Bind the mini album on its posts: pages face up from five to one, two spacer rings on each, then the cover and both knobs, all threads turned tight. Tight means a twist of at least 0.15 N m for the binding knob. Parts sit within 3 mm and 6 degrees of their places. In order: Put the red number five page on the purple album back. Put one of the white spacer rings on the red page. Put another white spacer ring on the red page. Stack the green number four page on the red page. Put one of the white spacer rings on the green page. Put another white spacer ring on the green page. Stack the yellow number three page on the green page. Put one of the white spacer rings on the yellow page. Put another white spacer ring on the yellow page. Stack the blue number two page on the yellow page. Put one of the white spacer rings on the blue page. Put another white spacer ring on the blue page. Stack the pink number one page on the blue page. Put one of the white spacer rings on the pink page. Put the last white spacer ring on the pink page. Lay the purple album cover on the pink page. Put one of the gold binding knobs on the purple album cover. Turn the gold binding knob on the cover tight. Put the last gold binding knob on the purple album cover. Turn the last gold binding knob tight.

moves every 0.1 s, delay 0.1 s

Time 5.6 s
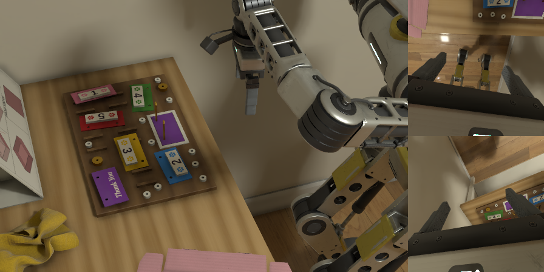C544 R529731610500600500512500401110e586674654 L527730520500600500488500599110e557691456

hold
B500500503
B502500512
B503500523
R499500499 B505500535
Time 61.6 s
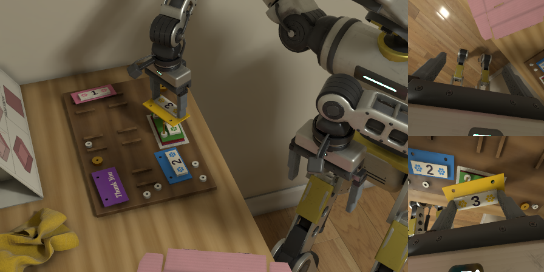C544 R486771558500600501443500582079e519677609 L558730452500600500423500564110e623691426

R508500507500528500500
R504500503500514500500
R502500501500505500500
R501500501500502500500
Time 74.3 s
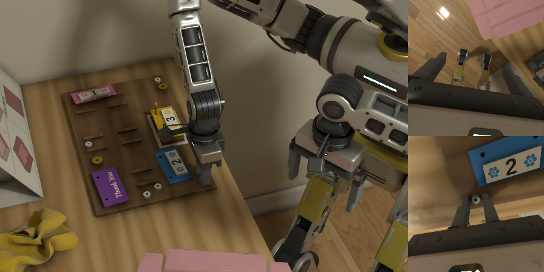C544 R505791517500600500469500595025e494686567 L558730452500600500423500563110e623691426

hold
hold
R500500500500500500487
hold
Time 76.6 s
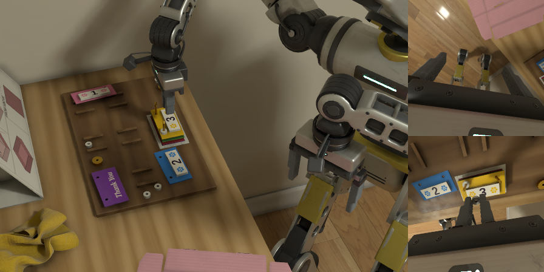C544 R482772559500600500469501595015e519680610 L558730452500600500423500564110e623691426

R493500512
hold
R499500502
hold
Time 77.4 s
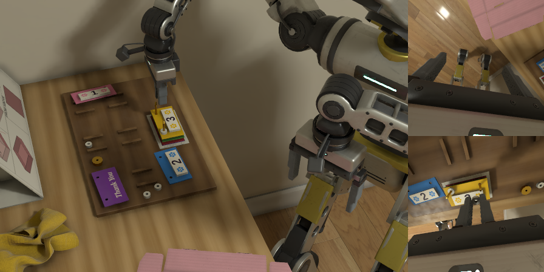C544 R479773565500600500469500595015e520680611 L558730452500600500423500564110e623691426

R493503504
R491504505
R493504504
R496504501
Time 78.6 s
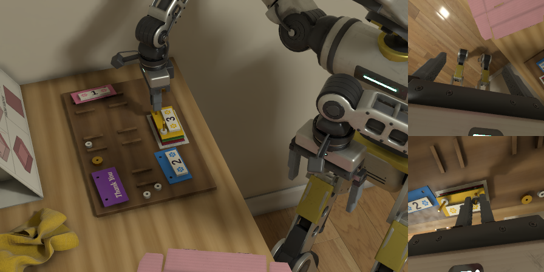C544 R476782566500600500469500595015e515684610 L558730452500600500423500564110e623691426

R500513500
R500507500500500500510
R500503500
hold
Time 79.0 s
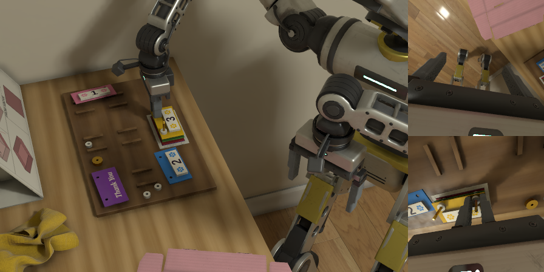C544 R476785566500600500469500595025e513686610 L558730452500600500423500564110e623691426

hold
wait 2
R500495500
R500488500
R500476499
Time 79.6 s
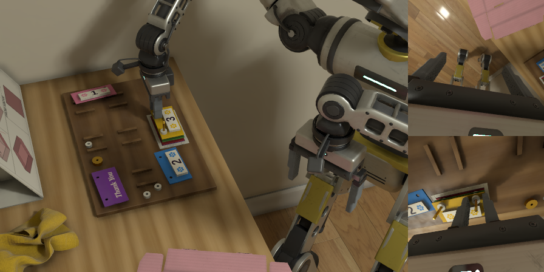C544 R476783566500600500469500595025e514685610 L558730452500600500423500563110e623691426

R501467497500500500540
R504464490500499500540
R508469479500499500540
R513481465500498500526
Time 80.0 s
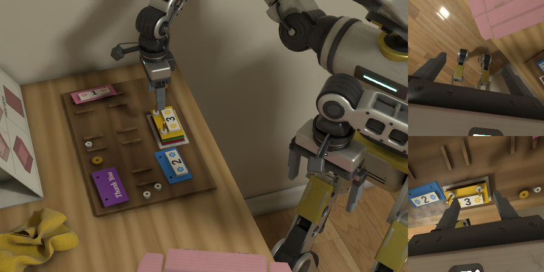C544 R478768560499600500468500595091e519680610 L558730452500600500423500564110e623691426

R517495455500497500500
R520512449500497499500
R520523449500497499500e462532478
R516527457499498500500e466535479
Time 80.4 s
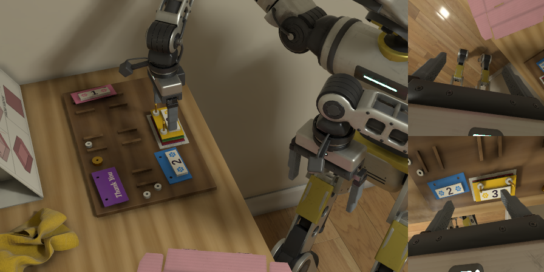C544 R486773539500600501463499593092e507687603 L558731451500600500423500563110e623691426

R512526467499499500500e474525478
R509524474499499500500e481507471
R506519481499499500500e488498474
R504512488
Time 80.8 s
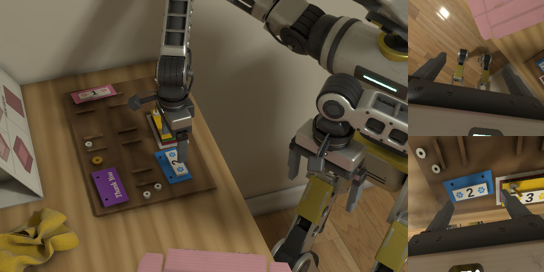C544 R489782529500600500462500593092e498692592 L558731451500600500423500564110e623691426

R502505495499499500500
hold
hold
R500501500
R500503500
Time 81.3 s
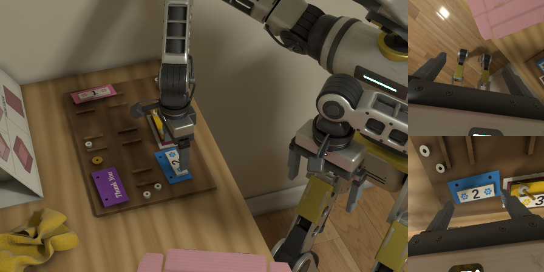C544 R490783528500600500461500592092e497692591 L558730452500600500423500564110e623691426

R500507500
R500512500
R499515500
R500515500
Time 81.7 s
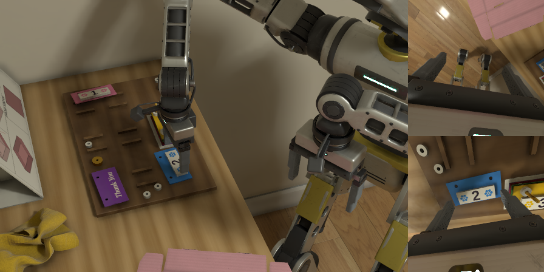C544 R490787528500600500461500592092e496693589 L558730452500600500423500564110e623691426

R500511500
R500506500
hold
hold
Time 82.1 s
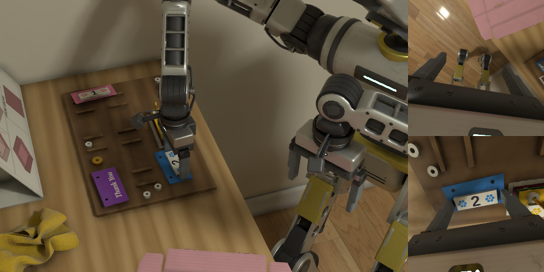C544 R490791528500600500461500592092e495694587 L558730452500600500423500564110e623691426

R500499500500500501483
R500500500
hold
R500501500
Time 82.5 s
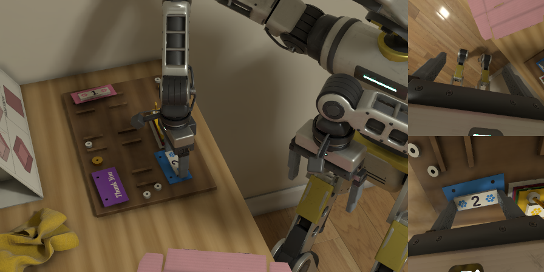C544 R490791528499600500461500592079e495694587 L558730452500600500423500564110e623691426

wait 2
R500496500
R500489500
R500476501
R500465503
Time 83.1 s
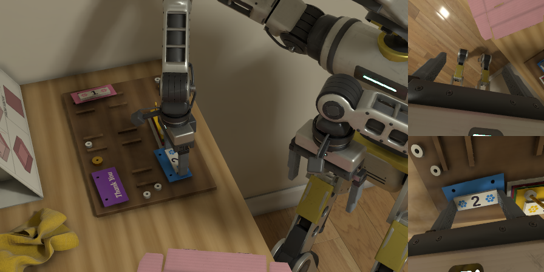C544 R489783528499600500461500592079e497693590 L558731452500600500423500564110e623691426

R500461511
R500463521500501499500e521487527
R499472533501502499500e530470524
R499480543501504500500e538465524
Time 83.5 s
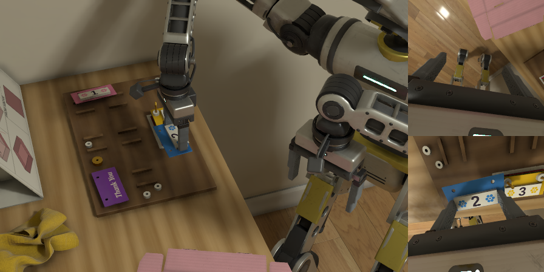C544 R490771537500600499463501593079e506686601 L558730452500600500423500564110e623692426

R499492547501505500500e537474525
R499505547500504500500
R499511538501503500500
R499508522
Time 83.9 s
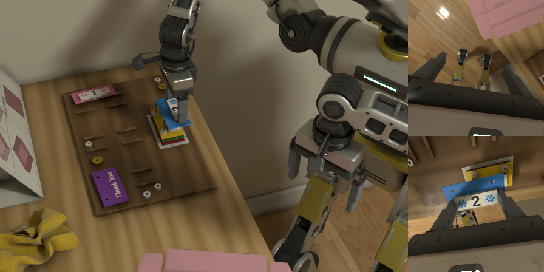C544 R490771555500600499468501595079e519678609 L558730452500600500423500564110e623691426

R500503510
R500501504
hold
hold
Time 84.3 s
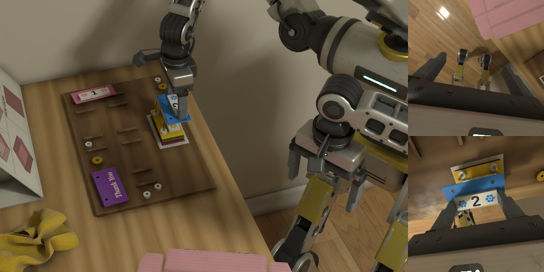C544 R490771558500600500469500595079e521677610 L558730452500600500423500563110e623691426

R497501501
R495502502
R492503504
R489504505499500500500
R492504504
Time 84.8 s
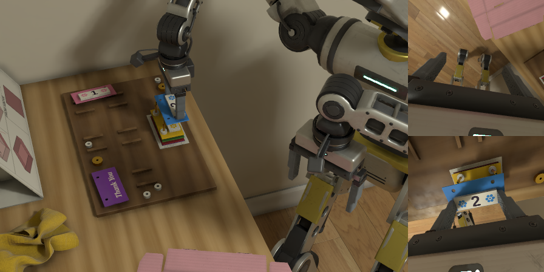C544 R487772559500600500469500595079e520678610 L558730452500600500423500564110e623691426

R496504502
R499503500
R499503500
R499503500
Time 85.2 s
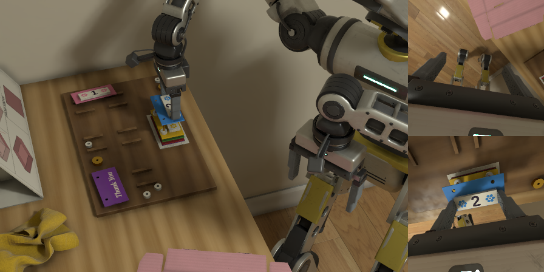C544 R485774560500600499468500595079e519679610 L558730452500600500423500564110e623691426

R500504500
R500508500
R501511500
R500514500
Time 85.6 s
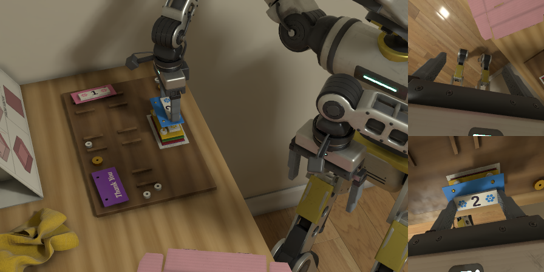C544 R485777560500600500469500595079e517681610 L558730452500600500423500564110e623691426

R500516500
R500512500
R500506500500500500510
R500503500
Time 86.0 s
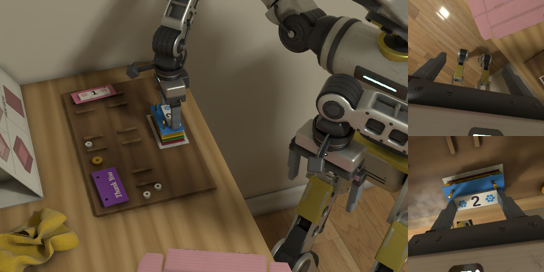C544 R485782560500600499469500595079e515683609 L558730452500600500423500564110e623691426

hold
hold
hold
hold
R500494500
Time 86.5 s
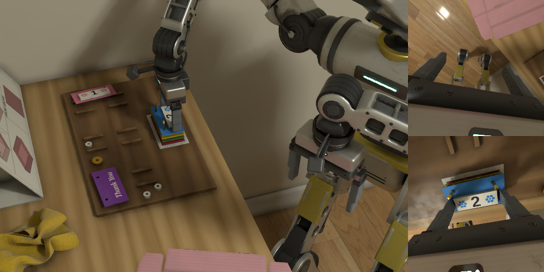C544 R485783560500600500468500595089e515683609 L558730452500600500423500564110e623691426

R499489502
R498486509
R496487519500500500460
R492491532500500500460
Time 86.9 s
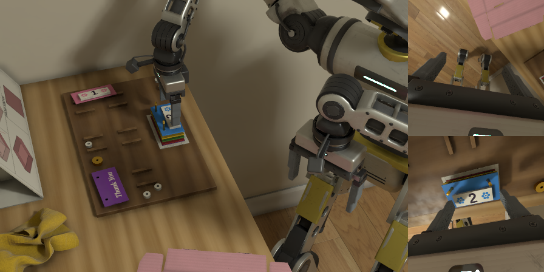C544 R484777564500600499468500595069e519679610 L558730452500600500423500564110e623691426

R489497543500500500460
R488500550500500500477
R487501553
R487505553501500500500
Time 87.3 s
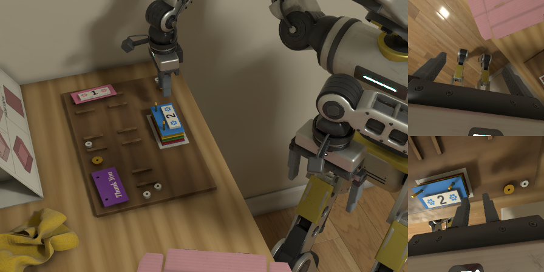C544 R479777587500600499469501595026e528678615 L558730452500600500423500564110e623691426

R487511552
R489517546
R491519538
R494513525
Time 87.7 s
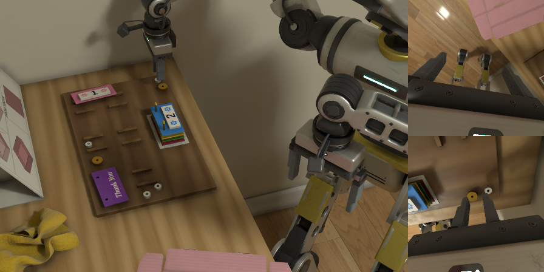C544 R475784606500600500469500595026e529682619 L558730452500600500423500564110e623691426

R497505513
R499501505
hold
hold
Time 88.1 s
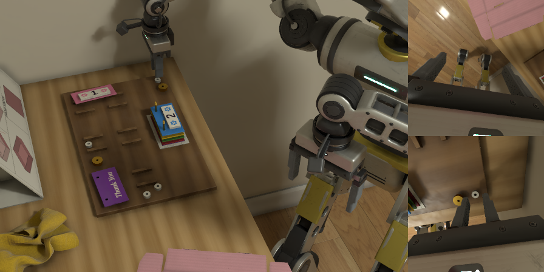C544 R475784608500600500468500595026e529683620 L558730452500600500423500563110e623691426

hold
R500500499500500500497
R500501499
R500505499
R500510499
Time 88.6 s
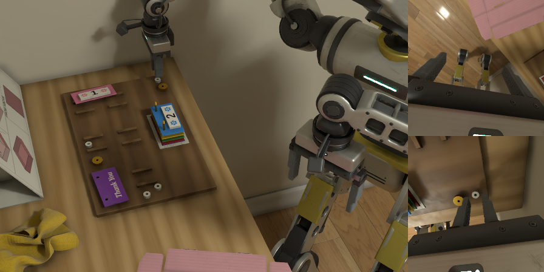C544 R475785607500600500468500595023e528684620 L558730452500600500423500564110e623691426

R500514499
R500514500
R500510501
R500505500
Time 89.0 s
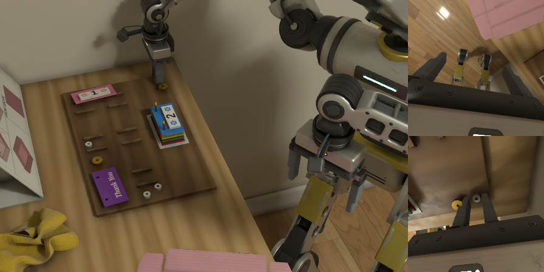C544 R475790607500600500469500595023e526686619 L558730452500600500423500564110e623691426

R500502500
hold
R500500500500500500489
hold
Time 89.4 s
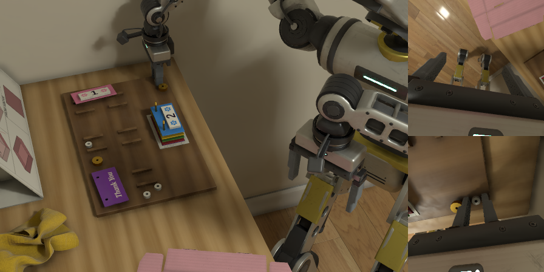C544 R475791607500600500468500595023e525686619 L558730452500600500423500564110e623691426

R500501500
hold
hold
hold
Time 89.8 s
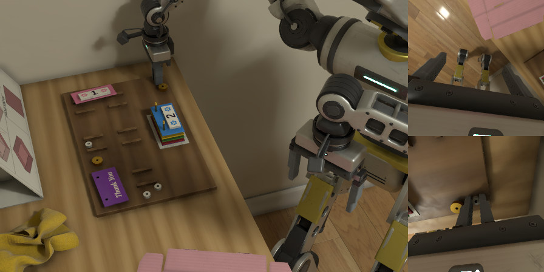C544 R475791607500600500469500595015e525686619 L558730452500600500423500564110e623691426

R500496500
R501489498
R501477490
R502468480e512487499
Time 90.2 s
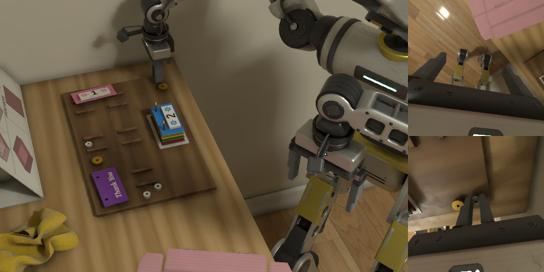C544 R475784604500600500468500595014e527684619 L558730452500600500423500564110e623691426

R504465466
R505467455
R505478449
R505489447
